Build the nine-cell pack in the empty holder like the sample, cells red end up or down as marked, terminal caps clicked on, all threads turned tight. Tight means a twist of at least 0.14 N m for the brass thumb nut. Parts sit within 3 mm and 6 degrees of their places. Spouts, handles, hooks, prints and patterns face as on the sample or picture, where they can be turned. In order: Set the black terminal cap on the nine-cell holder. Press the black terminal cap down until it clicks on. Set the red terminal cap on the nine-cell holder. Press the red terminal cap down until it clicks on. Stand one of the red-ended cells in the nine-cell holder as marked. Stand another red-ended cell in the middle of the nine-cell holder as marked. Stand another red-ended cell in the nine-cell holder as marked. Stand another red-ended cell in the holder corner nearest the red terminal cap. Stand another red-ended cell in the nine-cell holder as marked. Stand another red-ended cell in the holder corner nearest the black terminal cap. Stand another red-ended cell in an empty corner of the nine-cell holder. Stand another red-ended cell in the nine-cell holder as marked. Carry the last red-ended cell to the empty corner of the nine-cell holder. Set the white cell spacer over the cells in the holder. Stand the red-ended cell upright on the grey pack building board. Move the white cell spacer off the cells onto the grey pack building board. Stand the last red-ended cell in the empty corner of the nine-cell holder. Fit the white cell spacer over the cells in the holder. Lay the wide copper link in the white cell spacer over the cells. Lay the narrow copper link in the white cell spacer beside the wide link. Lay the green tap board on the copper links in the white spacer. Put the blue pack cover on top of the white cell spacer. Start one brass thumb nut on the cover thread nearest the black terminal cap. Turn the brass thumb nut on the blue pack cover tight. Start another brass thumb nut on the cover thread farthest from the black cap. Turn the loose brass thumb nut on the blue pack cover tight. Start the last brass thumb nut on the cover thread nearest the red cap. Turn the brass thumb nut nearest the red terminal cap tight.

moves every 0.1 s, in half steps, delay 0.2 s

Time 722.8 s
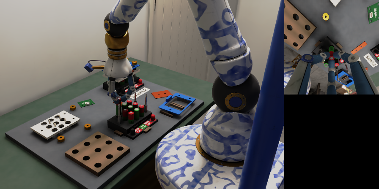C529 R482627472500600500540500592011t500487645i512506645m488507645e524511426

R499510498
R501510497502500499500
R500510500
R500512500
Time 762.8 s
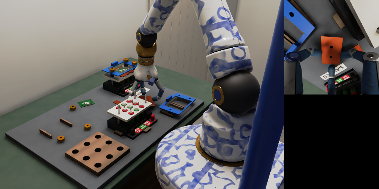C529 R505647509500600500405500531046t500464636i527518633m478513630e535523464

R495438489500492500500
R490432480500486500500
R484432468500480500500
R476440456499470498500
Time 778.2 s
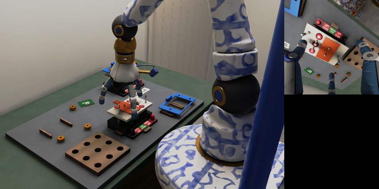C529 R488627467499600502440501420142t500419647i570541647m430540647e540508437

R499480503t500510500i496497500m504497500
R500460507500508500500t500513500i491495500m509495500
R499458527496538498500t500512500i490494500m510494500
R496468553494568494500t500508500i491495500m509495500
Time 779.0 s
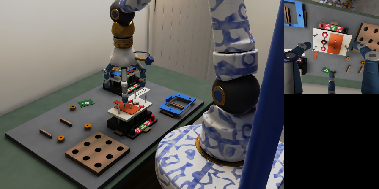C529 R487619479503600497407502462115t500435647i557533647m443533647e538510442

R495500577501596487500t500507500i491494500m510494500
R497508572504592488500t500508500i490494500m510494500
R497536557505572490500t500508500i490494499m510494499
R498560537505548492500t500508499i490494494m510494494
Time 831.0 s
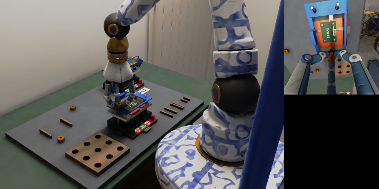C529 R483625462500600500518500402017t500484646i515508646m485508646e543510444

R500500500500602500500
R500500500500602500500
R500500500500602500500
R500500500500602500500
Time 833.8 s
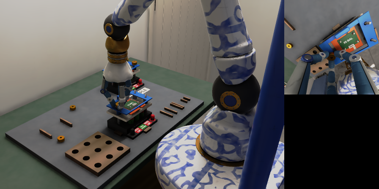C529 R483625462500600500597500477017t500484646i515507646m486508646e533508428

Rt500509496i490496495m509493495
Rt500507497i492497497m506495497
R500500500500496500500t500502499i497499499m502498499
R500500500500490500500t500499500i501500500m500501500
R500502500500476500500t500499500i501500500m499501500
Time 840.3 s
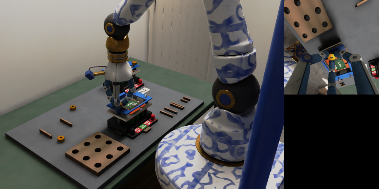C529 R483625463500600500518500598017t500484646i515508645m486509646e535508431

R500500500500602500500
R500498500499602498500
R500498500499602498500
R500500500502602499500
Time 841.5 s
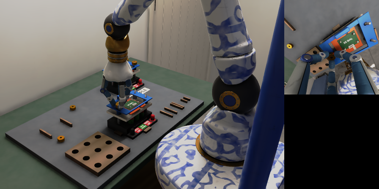C529 R483625463500600500597500477018t500483646i515508646m485509646e533508428

R500498500500476500500m499501500
R500498500500458500500t500498500i502501500
R500500500500428500500t500498500i502501500m498501500
R502500499500404500500t500497500i503501500m498502500
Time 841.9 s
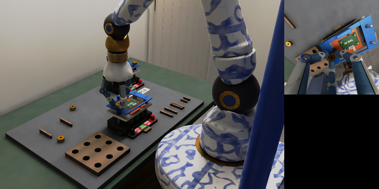C529 R483625463500600500600500491021t500482646i516509646m484510646e533508429

R502500499500394500500i502501500
R500500500500390500500t500498500i502501500m498501500
R500500500500390500500t500498500
R500500500498392501500i501501500
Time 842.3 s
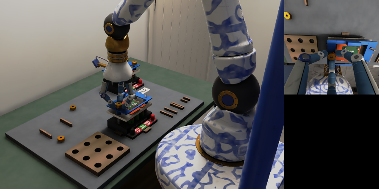C529 R483625463500600500587500550026t500479646i518510646m482511646e534508430

R500500500498392501500m499500500
R500500500500390500500
R500498500500390500500
R501498502500390500500
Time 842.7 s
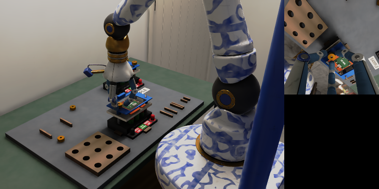C529 R483625462500600500522500598029t500477646i519511646m481512646e535508431

R501500502500392500500
R500500500498392501500
R500500500498390501500
R500500500500390500500
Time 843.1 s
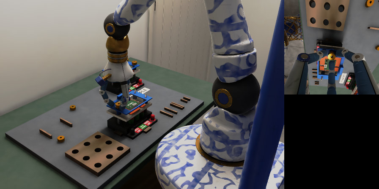C529 R483625463500600500443500582029t500477646i519511646m480512646e536508433

R500500500500392500500
R500498500500392500500e511502517
R500498500500392500500
R500500500500392500500
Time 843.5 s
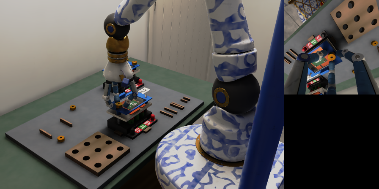C529 R483625463500600500401500514029t500477646i519511646m480512646e538508435

R500500500500390500500
R502500499500390500500
R502500499500392500500
R500500500500392500500
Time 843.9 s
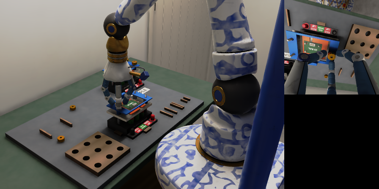C529 R483625463500600500423500436029t500477646i519511646m480512646e540509439

R501500502500392500500
R501500502500390500500
R500500500500390500500
R499500498500400500500e516510528
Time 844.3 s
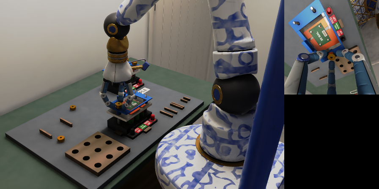C529 R483625463500600500495500400029t500477646i519511646m480512646e542510442

R500498500500438500500
R501498502498478501500
R500500500
hold
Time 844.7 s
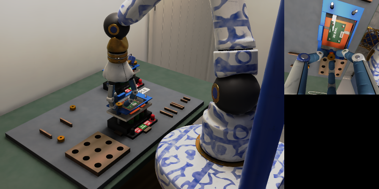C529 R483625463500600500559500419029t500477646i519511646m480512646e545511447

Rt500501500i499500500m502499500
Rt500504500i497498500m504497500
hold
R500500500502502499500t500504501i497498501m504497500
R500500500502506499500t500504501i497498501m504498500
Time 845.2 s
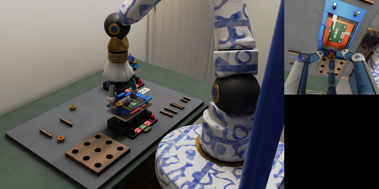C529 R483625463500600500560500420025t500479646i518510646m482510647e545511448

R500500500500518500500i496498500m500500499
R500500500500536500500t500502498i497498498m504497498
R500500500500564500500t500503497i496498497m505496497
R500500500500588500500i496498497m507495497
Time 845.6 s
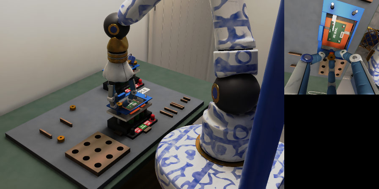C529 R483625463500600500551500414020t500482647i515508647m484510647e544511446

R501500502500600500500t500504498i495498497
R501500502500602500500t500505498i494497497m508494496
R500500500500602500500t500506498i493497497
R500498500500602500500i492496496m510493495
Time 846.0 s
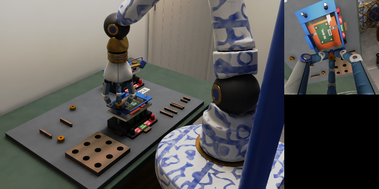C529 R483625463500600500497500400019t500483646i515508646m485509646e542510443

R501498502500602500500i491496496m510492495
R501500502500602500500t500506497
R500500500500602500500
R500498500500602500500m509492495
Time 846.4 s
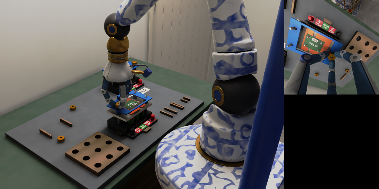C529 R483625463499600500422500438018t500483646i515508646m486509646e539509438

R501498502499602498500
R501500502499602498500
R501500502500602500500
R500498500502602499500
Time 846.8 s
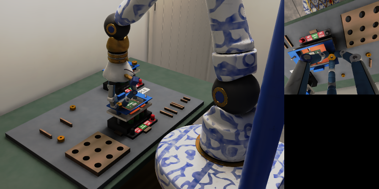C529 R483625463500600500401500511018t500483646i515508646m486509646e537509436

R500498500502602499500
R500500500500602500500
R500500500500602500500
R500498500500602500500
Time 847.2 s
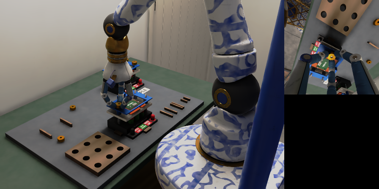C529 R483625463500600500429500570018t500483646i515508646m486509646e536508434

R500498500500602500500
R500500500500602500500
R500500500500602500500
R500498500502602499500t500507497i491498496m508492495
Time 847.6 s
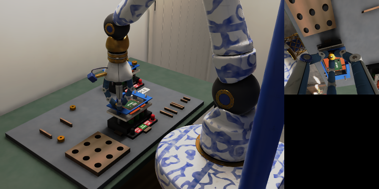C529 R483625463500600500508500600018t500483646i515507646m486508646e535508431

R500498500502604499500
R500500500500602500500
R500500500500602500500
R498500501500602500500
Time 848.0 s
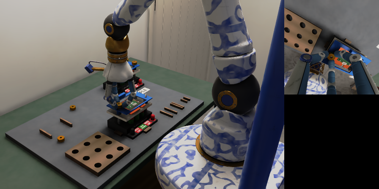C529 R483625463500600500569500572018t500483646i515508646m485508646e534508430

R498498501502602499500
R500498500502596499500
R500500500500560500500
hold
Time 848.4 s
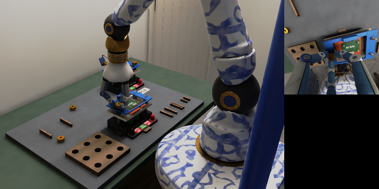C529 R483625463500600500600500494018t500483646i514508646m485508646e532508427

Rt500506498i495498498m508494496
Rt500504498i496498498m507495496
Rt500503499i497499499m505496497
R501500502500496500500t500501499i499500499m502499499
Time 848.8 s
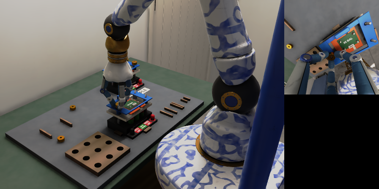C529 R483626463500600500597500477018t500483646i514508646m485508646e532508427

R501500502500490500500t500499500i500501500m499500500
R500498500500476500500i501501500m499500500
R500498500500458500500t500498500i501501500m499500500
R500500500500428500500t500498500i502501500m498501500e508498512
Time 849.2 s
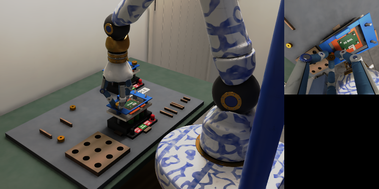C529 R483626463500600500598500481020t500482646i515509646m484509646e532508427

R500500500500404500500t500498500i502501500
R501500502500394500500t500498500i503501500m497502500
R500500500500390500500i503501500m498502500
R502500499498390501500t500498500
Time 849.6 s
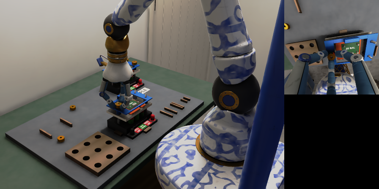C529 R483625463500600500591500541025t500479646i517510646m482509647e533508430

R502500499498392501500i501501501
R500500500500392500500t500499501i501501501
R500500500500392500500
R500498500498390501500
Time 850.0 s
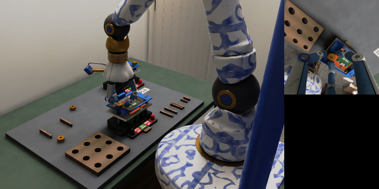C529 R483626463500600500542500591029t500477646i519511646m480511647e534508431

R500498500498390501500
R500500500500392500500
R500500500500392500500
R500500500500390500500
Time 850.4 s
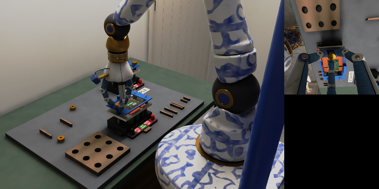C529 R483625463500600500461500592030t500477647i520512647m480511647e536508433

R500500500500390500500
R500500500500392500500
R500500500500392500500e512502518
R500500500500392500500
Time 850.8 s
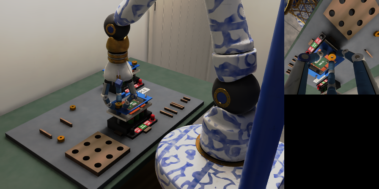C529 R483626463500600500406500534030t500477647i520512647m480511647e537508435

R500500500500392500500
R500498500500390500500
R500498500500390500500
R500500500499392498500
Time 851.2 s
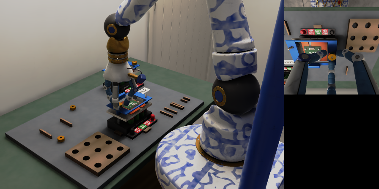C529 R483626463500600500411500454030t500477647i520512647m480511647e539509438

R500500500499392498500
R500500500500392500500
R502500499498392501500
R502500499498390501500
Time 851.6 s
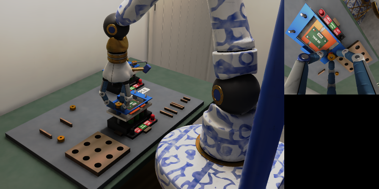C529 R483625463500600500474500403030t500477647i520512647m480511647e541510442

R500500500500398500500
R500500500500436500500
hold
hold
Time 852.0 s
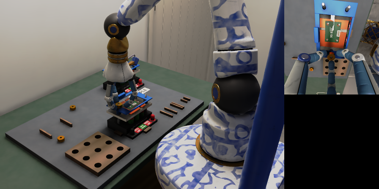C529 R483625463500600500557500418030t500477647i520512647m480511647e544511447

hold
R498498501t500506500i495497500m504498500
hold
R501500502500502500500t500506500m504498500
R500500500501506502500t500504500i496498500m504498500
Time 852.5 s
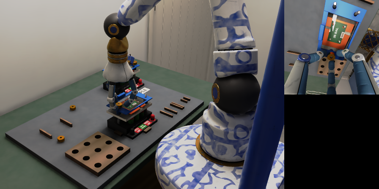C529 R483625463500600500560500420028t500478647i520511647m481511647e544511447

R500498500500518500500t500504498i496498498m504498498
R500500500500534500500t500506497i492495496m508495496
R500500500500564500500
R500498500500590500500
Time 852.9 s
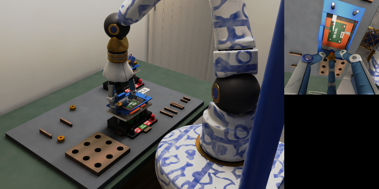C529 R483625463500600500551500414019t500483647i515509647m484509647e543511446

R500498500500600500500t500506497i492496496m508495496
R500500500500602500500t500507496i490495495m509494495
R500500500500602500500t500508496i489495494
R500498500502602499500
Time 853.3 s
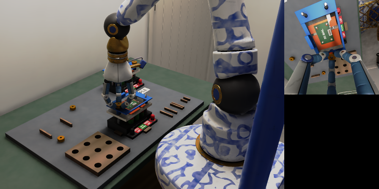C529 R483625463500600500497500400018t500484646i515508646m485509646e542510442

R500498500500602500500
R498498501500602500500
R499498503500602500500
R499498503500602500500
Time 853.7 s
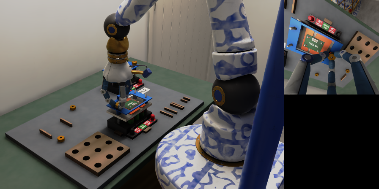C529 R483626463500600500421500438017t500484646i514508646m485509646e539509438

R500498500500602500500
R500498500500602500500
R499498503500602500500
R499498503500602500500
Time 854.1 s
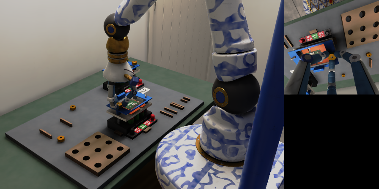C529 R483626463500600500400500501017t500484646i515508646m486509646e538509436

R499498503500602500500
R501498502500602500500
R501498502500602500500
R501498502500602500500
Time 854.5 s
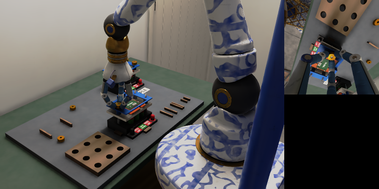C529 R483626463500600500429500571017t500484646i515508646m486508646e536508434

R501498502502602499500
R501498502502602499500
R501498502500602500500
R501498502500602500500
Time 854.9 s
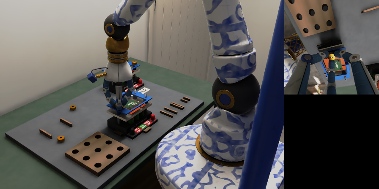C529 R483626463500600500499500600017t500483646i515508646m486508646e535508431

R501498502500602500500e499500498
R500498500500602500500i490496495m508494495
R501498502500602500500
R500498500502602499500
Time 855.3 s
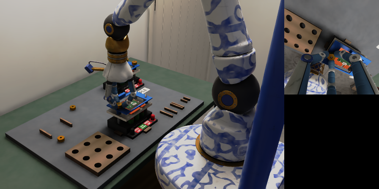C529 R483626463500600500569500572017t500483646i514508646m485508646e534508430

R500498500502602499500
R500498500500596500500
R500498500500560500500
hold
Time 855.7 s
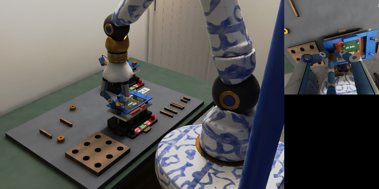C529 R483626463500600500600500503017t500484646i514508646m484508646e532508428

hold
hold
R500498500500500500500
Rt500506498i494495497m508496497
R500498500500496500500t500502499i498498499m503499499
